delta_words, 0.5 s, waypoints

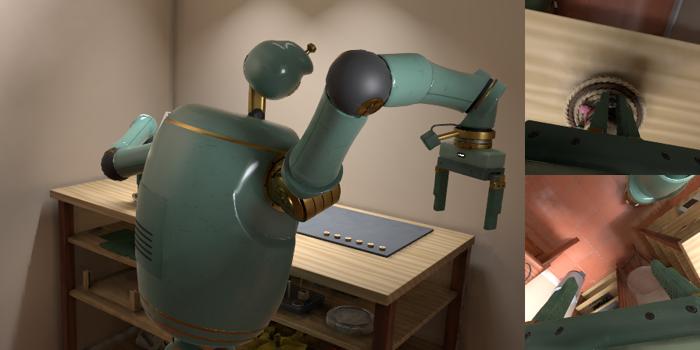R 373 287 1036, 0 100 0, -47 0 88, 110. L -374 510 1950, 0 100 0, -76 0 65, 12. Base. Camera 565, 1 22 98, 100 -5 0

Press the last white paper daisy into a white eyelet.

R right 0 L up 1 tipaway 0 close 12 B500500500
